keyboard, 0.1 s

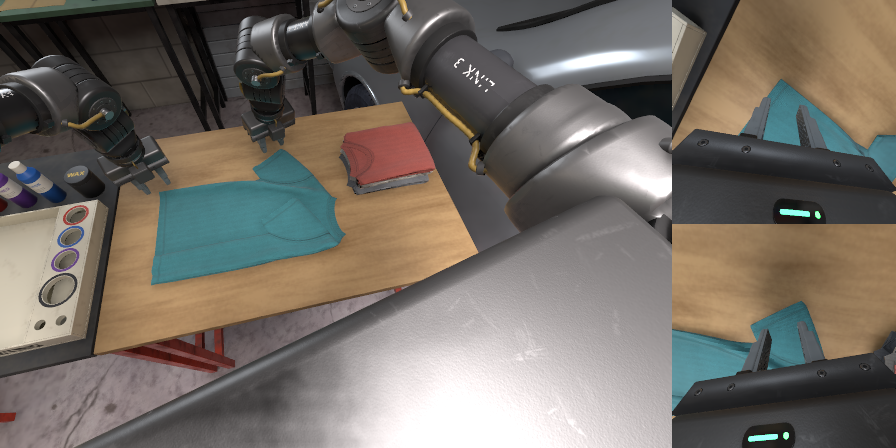R -165 567 565, -13 97 20, 83 0 55, 38. L -425 568 437, -11 98 14, 80 0 60, 38. Base. Head -25 60. Camera 642, 0 87 50, 100 0 0

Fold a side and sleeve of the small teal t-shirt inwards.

R> a2 f7 w2 q1 L> f7 w2 e4
